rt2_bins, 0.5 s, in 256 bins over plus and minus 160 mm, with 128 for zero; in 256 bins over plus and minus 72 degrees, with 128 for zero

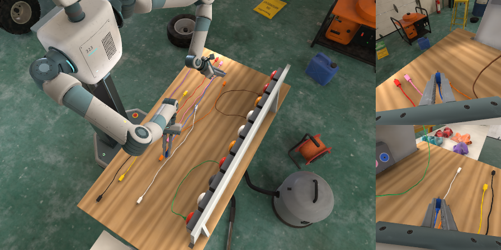R 509 -125 74, 28 -65 -71, -92 -40 -1, 14. L 511 474 83, 45 55 -70, 77 -64 1, 14. Base. Camera 911 -521 1446, -26 38 -89, 85 53 -2

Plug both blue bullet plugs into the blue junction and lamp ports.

0 127 139 166 128 128 149 255 124 86 176 129 128 108 255 128 128 128
